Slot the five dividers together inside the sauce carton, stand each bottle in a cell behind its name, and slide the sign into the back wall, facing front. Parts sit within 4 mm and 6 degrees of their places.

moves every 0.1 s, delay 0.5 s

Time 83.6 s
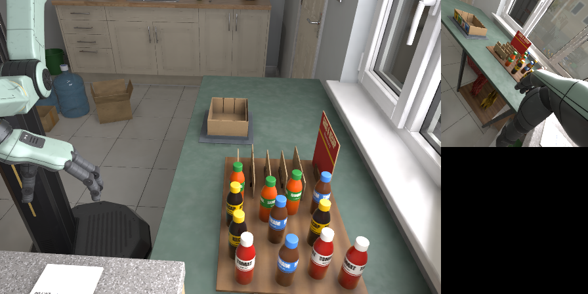C534 R418615377500600500597500526115t519487648i527625649m505626650r484626645e376580446

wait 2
Ri501500500m501500500r500488501
Ri502500500m502500500r500451492
Ri503500500m502500500r502430465
Rm502500500r503442438
Rr503474446
Rr501495471
hold
Ri500499500
R504500508t500504501i500494501m500496500
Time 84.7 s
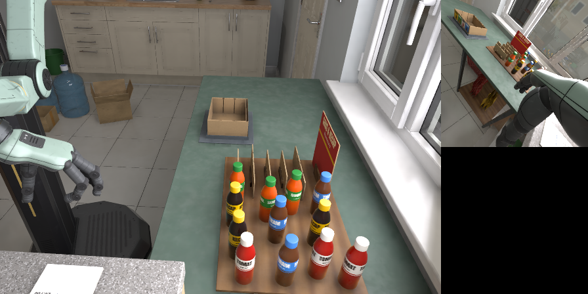C534 R418615377500600500597500526115t519487648i530625649m507626650r484562623e376580446

R511501520500501500500t500507501i500491501m500493500
R518503532500503500500t500510501i500489500m500490500
R523504541500503499500t500510500i500490500m500490500
R526504546500503499500t500510500i500490500m500489500
R527504547501503499500t500510500i500490500m500489500
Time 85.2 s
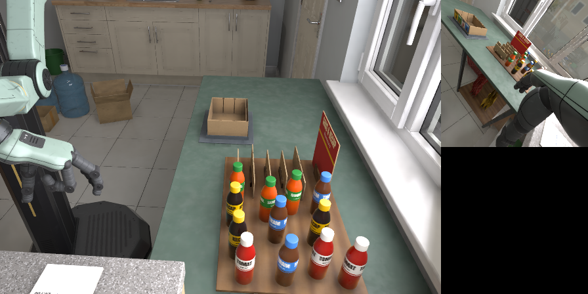C534 R419615378500600500597500526115t519487647i530624649m508626650r487548580e376580446

R527504547501503499500t500510500i500489500m500489500
R526504546501503499500t500511500i500489500m500489500
R526504546501503499500t500511500i500489500m500490500
R526504546501503499500t500510500i500490500m500490500
R526504547501504499500t500510500i500490500m500489500
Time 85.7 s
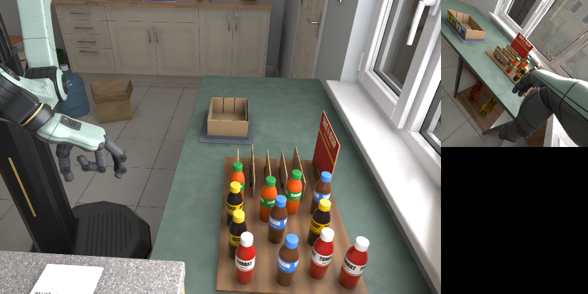C534 R431616398501600499598500521087t520502649i530607650m508610650r487548580e379591461

R527504547500504499500t500509500i500489500m500489500
R527504546500503499500t500510500i500489500m500489500
R526504546501503499500t500510500i500494500m500490500
R526504546501503498500t500510500i500496500m500495500
R526504546500503498500t500504500m500496500
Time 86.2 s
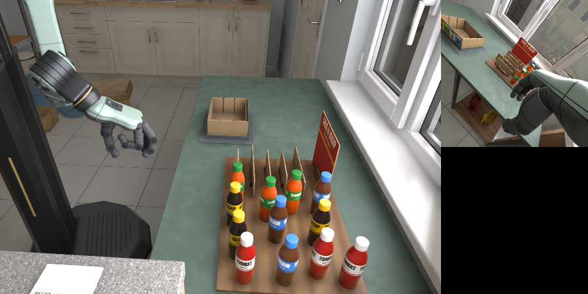C534 R446618424501600500599499514053t520519649i530589650m508593650r487548580e380599481

R526504546500503499500m500499500
R526504546501503499500t500504499i500497499m500496499r500500499
R526504546501503498500t500502500i501500500m500499500
R527503546500503498500
R527504547500503499500
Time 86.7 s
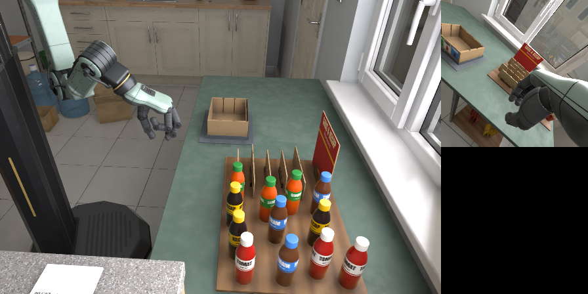C534 R461621449503600500600497508025t520533649i530577650m508578650r487548580e378603497

R527504547501503499500m500501500
R527504546501503498500
R527504545500503498500
R523503540501503499500
R518502531501502499500
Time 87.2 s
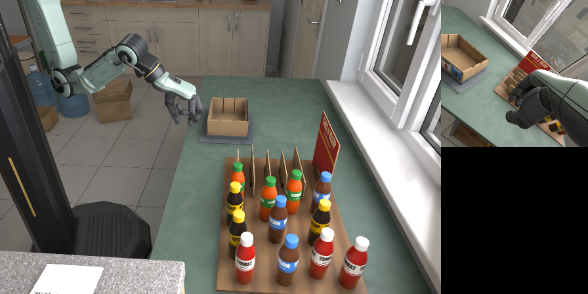C534 R477623478503600499600497501021t520536649i531576650m508576650r487548579e376604506

R511501518
R504501507
hold
R500500499500501500500
hold
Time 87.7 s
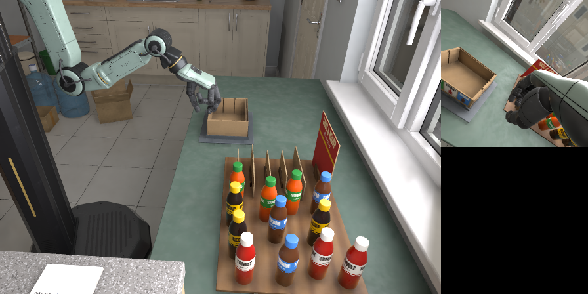C534 R490625499504600500600496495022t520535649i531576650m508577650r487548579e379604509

hold
R500500501
B500500499
R499500501 B500500498
R500500502500499500500 B500500497
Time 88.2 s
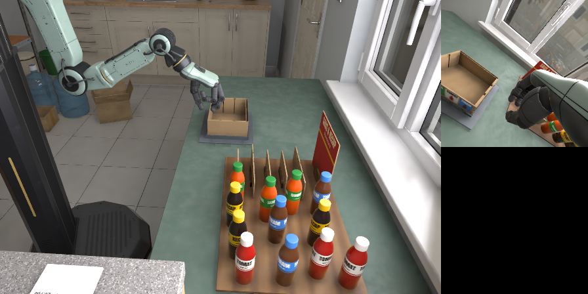C534 R492625502505600499600495494022t520535649i531576650m508577650r487548579e380604509

R500500502 B500500496
R500500502 B500500495
R500500503 B500500494
R500500504500499500500 B500500494
R500500506 B500500493
R500500507500498500500 B500500492
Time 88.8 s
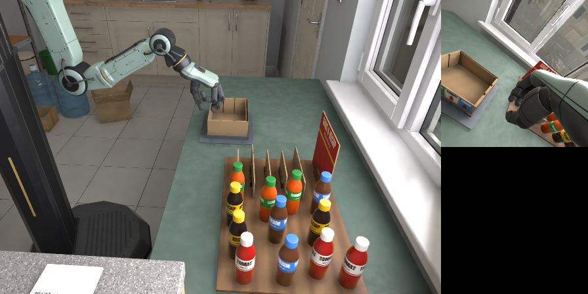C534 R492625502505600499600495494022t520535649i531576650m508577650r487548579e380604509

R500500507 B500500491
R500500508501499500500 B500500490
R500499509501498500500 B500500489
R500499509500498500500 B500500489
R501500510500498500500 B500500488
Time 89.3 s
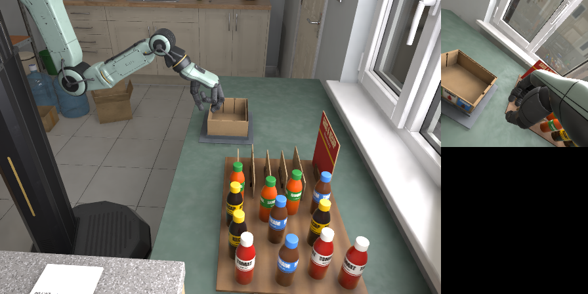C534 R492625501505600499600495493022t520535649i531576650m508577650r487548579e380604509

R500500512500498500500 B500500487
R500500512500497500500 B500500486
R500500513500497500500 B500500486
R501500514500497500500 B500500485
R501500515500497500500 B500500484
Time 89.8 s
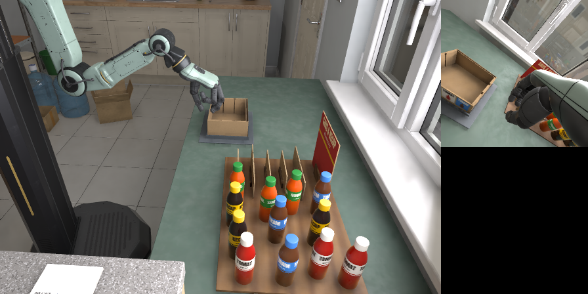C534 R492625500505600500600495493022t520535649i531576650m508577650r487548579e380604508

R500500515500497500500 B500500483
R500500516501497500500 B500500483
R500500516501497500500 B500500483
R500500517500497500500 B500500482
R501500518500497500500 B500500481
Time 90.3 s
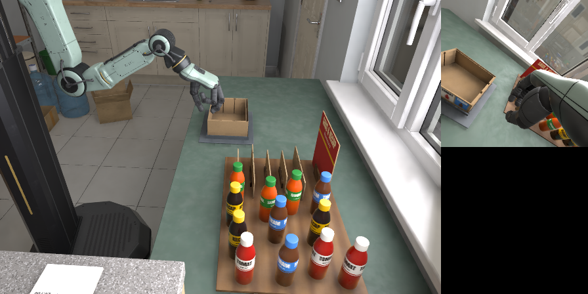C534 R492625499505600499600495492022t520535649i531576650m508577650r487548579e380604507

R501500518500496500500 B500500480
R500500518500496500500 B500500480
R500500519501496500500 B500500479
R501500520501496500500 B500500479
R501500521500496500500 B500500479
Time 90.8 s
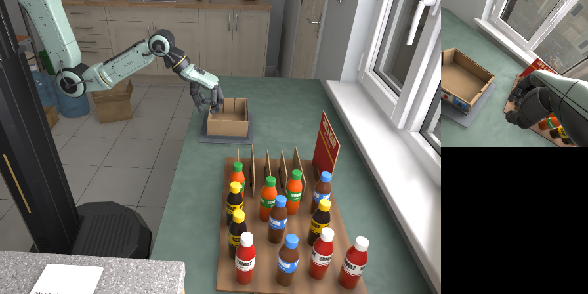C534 R492625498505600499600495491022t520535649i531576650m508577650r487548579e380604506

R500499522500496500500 B500500478
R500499522500495499500 B500500477
R501500522501495499500 B500500477
R501501522501496500500 B500500477
R501500523500496500500 B500500477
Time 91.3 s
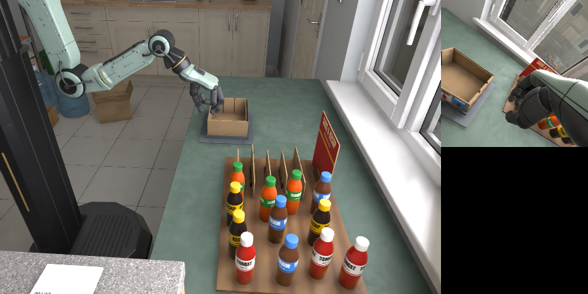C534 R492625497505600499599495491022t520535649i531576650m508577650r487548579e380604504

R501500524500495500500 B500500477
R500500524501495500500 B500500476
R500500523501495500500 B500500476
R501500523500495500500 B500500476
R501500524500495500500 B500500475
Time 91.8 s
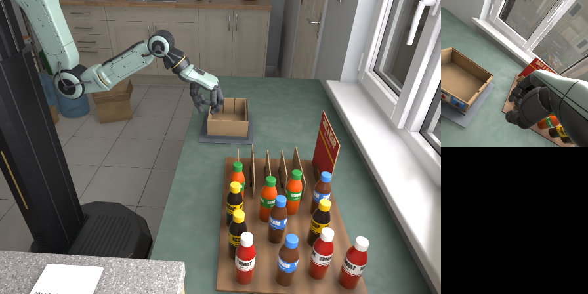C534 R492625497505600499599494491022t520535649i531576650m508577650r487548579e380604502

R501500524500495500500 B500500475
R501500524501495500500 B500500475
R501499525501495500500 B500500476
R500499525500495500500 B500500476
R500500525500495500500 B500500475
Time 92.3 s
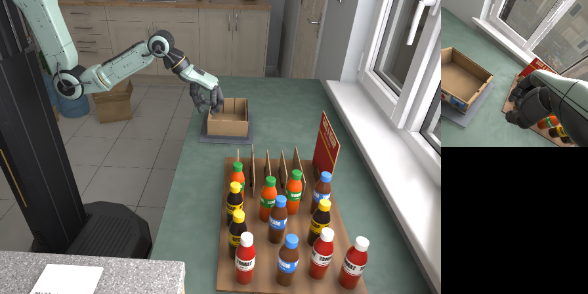C534 R492625497505600499599495491022t520535649i531576650m508577650r487548579e379604501

R501500525501495500500 B500500475
R501500525501495500500 B500500475
R501500525500495500500 B500500476
R501500525500495500500 B500500476
R501500525501495500500 B500500476
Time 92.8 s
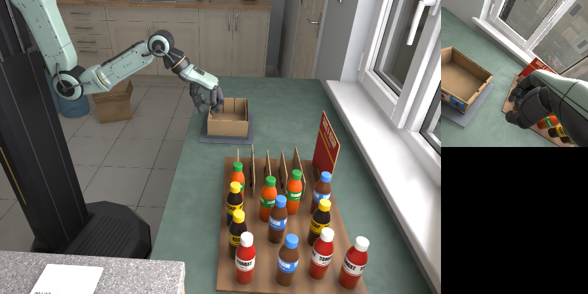C534 R492625497505600499599495491022t520535649i531576650m508577650r487548579e379604500

R501500524501495500500 B500500476
R501500524500495500500 B500500476
R500500524500495500500 B500500476
R500500524501496500500 B500500477
R500500524501496500500 B500500477
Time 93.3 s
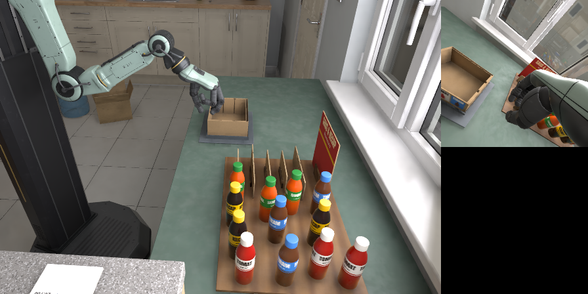C534 R492625497505600499599495491022t520535649i531576650m508577650r487548579e379604498

R501500523500495500500 B500500477
R501500523500495500500 B500500478
R501500523501495500500 B500500479
R500500522501495500500 B500500479
R500500522500496500500 B500500479
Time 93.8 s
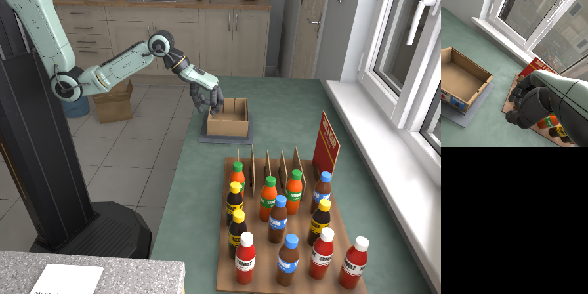C534 R492625497505600499599495490022t520535649i531576650m508577650r487548579e379604497

R501500521500496500500 B500500480
R501500521501496500500 B500500480
R501500521501496500500 B500500481
R500500520500496500500 B500500481
R500499519500496500500 B500500482
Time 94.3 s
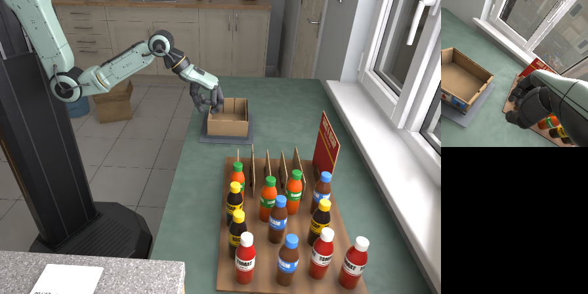C534 R492625497505600499599495491022t520535649i531576650m508577650r487548579e379603495

R501499518500496500500 B500500483
R501500518501496500500 B500500483
R500500518501496500500 B500500484
R500500517500497500500 B500500485
R501500516500497500500 B500500485
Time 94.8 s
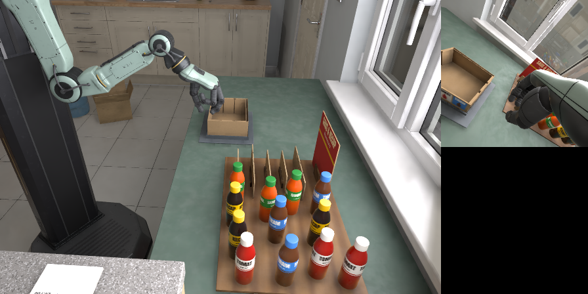C534 R492625498505600499599495491022t520535649i531576650m508577650r487548579e379603494

R501500515500497500500 B500500486
R500500515500497500500 B500500487
R500500514500497500500 B500500488
R500500513501497500500 B500500488
R500500513501497500500 B500500489
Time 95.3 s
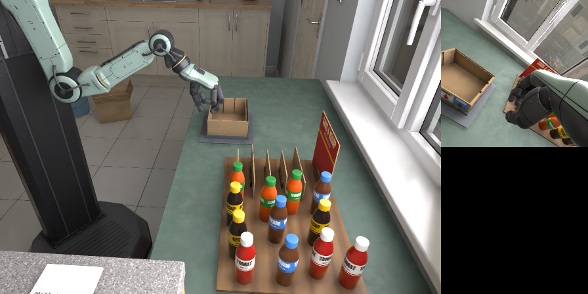C534 R492625499505600499600495492022t520535649i531576650m508577650r487548579e379603494

R500500511500498500500 B500500490
R500500511500498500500 B500500491
R500500511500498500500 B500500491
R500500509500498500500 B500500492
R500500508 B500500494
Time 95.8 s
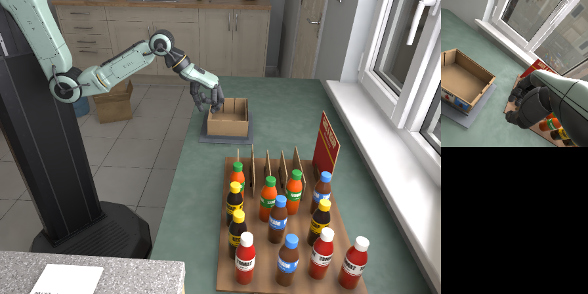C534 R492625499505600500600495493022t520535649i531576650m508577650r487548579e379603493

R500500508501498500500 B500500495
R500500507 B500500495
R501500506500499500500 B500500496
R501499505 B500500497
R500499504500499500500 B500500498
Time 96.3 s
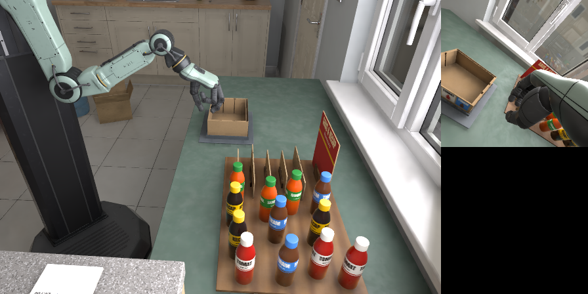C534 R492625500505600499600495493022t520535649i531576650m508577650r487548579e379603493

R500500503 B500500498
R500500502
R500500502
R500500502500499500500
hold
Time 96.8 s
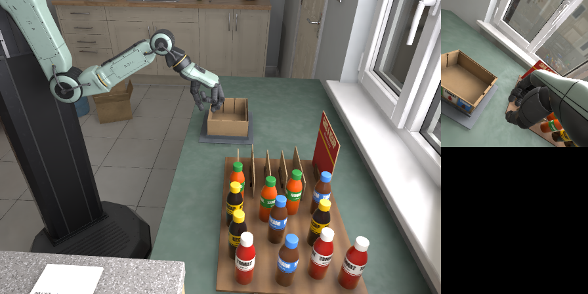C534 R492625501505600500600495494022t520535649i531576650m508577650r487548579e380603493

hold
hold
B503500500
B512500500
B523500500
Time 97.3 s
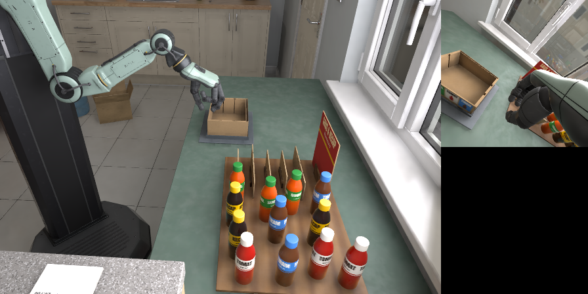C534 R492625502505600500600495495022t520535649i531576650m508577650r487548579e380603493

B534500500
B543500500
B550500500
B554500500
B555500500
B555500500
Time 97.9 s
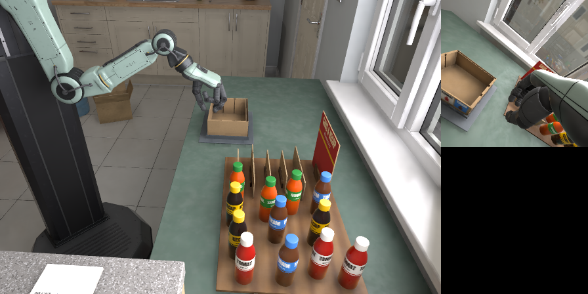C534 R495625499505600499600495495022t520535649i531576650m508577650r487548579e383603489

B551500500
B546500500
B538500500
B528500500
B516500500
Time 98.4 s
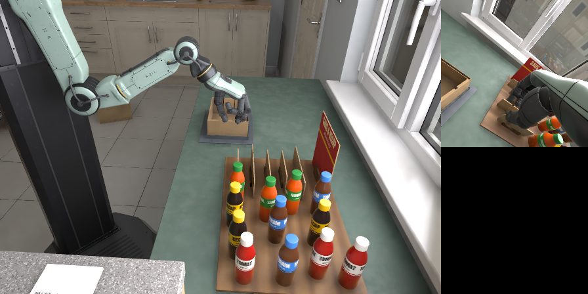C534 R515625479505600500600495495022t520535649i531576650m508577650r487548579e402603469

hold
hold
hold
hold
hold
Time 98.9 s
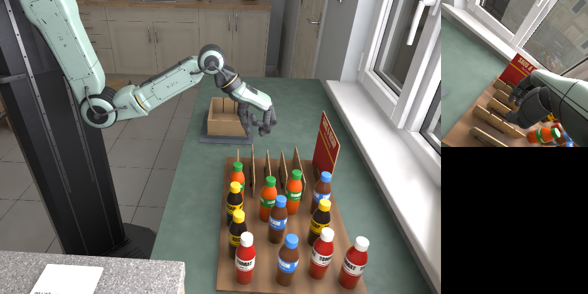C534 R531625461505600500600495495022t520535649i531576650m508577650r487548579e419603453

R500512501
R499524505500499500500
R499535507
R499540507500499499500
R499536505
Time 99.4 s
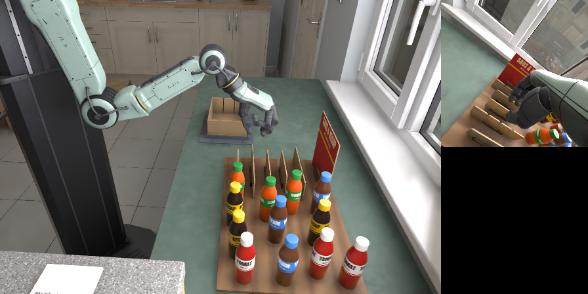C534 R532625461505600500600495495022t520535649i531576650m508577650r487548579e420603452

R499526502
R500513501
hold
R500500500500499500500
hold
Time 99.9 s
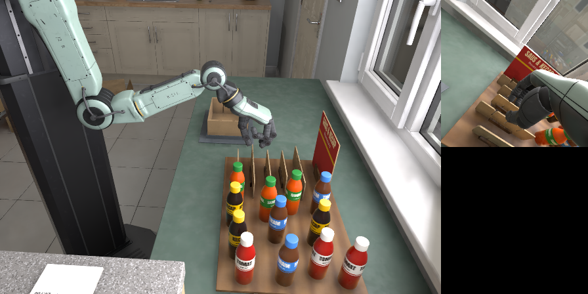C534 R532641464505600500600495496022t520535649i531576650m508577650r487548579e414604452

hold
hold
hold
R499497496500501500500
R498495491
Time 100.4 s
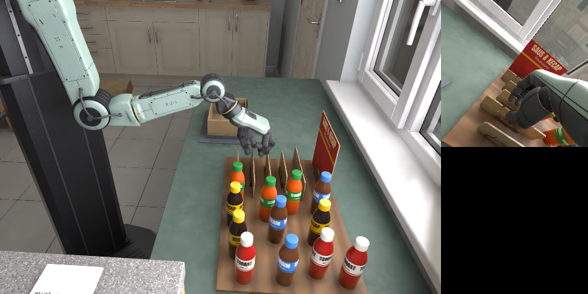C534 R532647464505600500600495497022t520535649i531576650m508577650r487548579e414604452

R498494490500501500500
R499495491
R500498495
hold
R500500500
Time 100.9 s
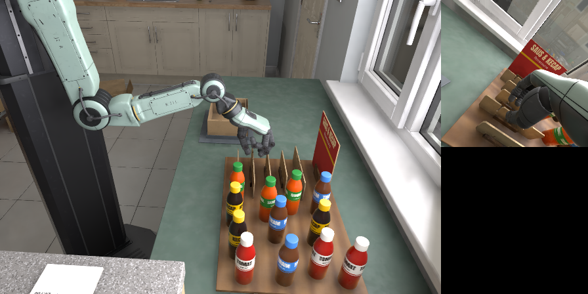C534 R531646463505600500600495496022t520535649i531576650m508577650r487548579e414604452

hold
R500501500t500502500i500497500m500498500
R500507500t500506500i500494500m500495500
R500514500i499494500
R499517500t500505500i499494500m500495500
R499516500t500505500i500494500m500495500
